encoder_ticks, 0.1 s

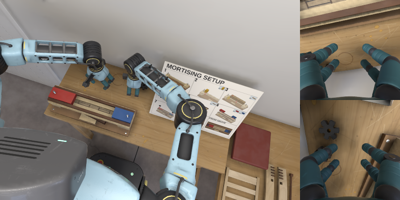R joints 77 8 -99 66 83 -76 -130, 508 -4 869, -2 0 -100, -99 -17 2, 45, tips 19 -31 131, 19 31 131, -19 31 131, -19 -31 131. L joints 88 40 -102 102 -95 77 142, 463 141 931, 0 1 -100, 19 98 1, 46, tips 19 31 131, 19 -31 131, -19 -31 131, -19 31 131. Torso joints 748. Base. Camera 124 -131 1757, 37 4 -93, 30 -95 8
2928,2135,923,2798,2993,1185,571,45,19,-31,131,19,31,131,-19,31,131,-19,-31,131,3053,2498,882,3207,970,2927,3667,46,19,31,131,19,-31,131,-19,-31,131,-19,31,131,748,0,0,2048

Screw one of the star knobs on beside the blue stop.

2906,2083,939,2619,2999,1206,445,46,19,-31,131,19,31,131,-19,31,131,-19,-31,132,3053,2498,883,3206,972,2927,3668,46,19,31,131,19,-31,131,-19,-31,131,-19,31,131,748,0,0,2048
